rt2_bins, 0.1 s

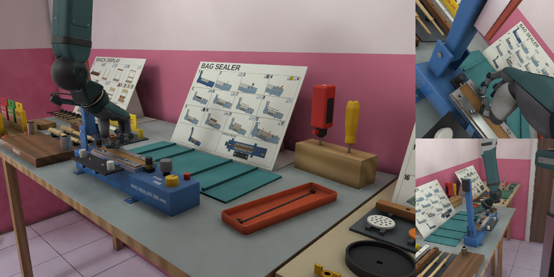R 401 -280 870, 0 -7 -100, 79 -61 4, 0, tips 12 38 106, 25 53 108, 7 44 70. Base. Camera -499 -459 1138, 96 -5 -26, -6 -100 -1

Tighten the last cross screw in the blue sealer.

0 128 128 128 128 128 128 255 129 128 128 128 128 128 128 128 128 128 128 128
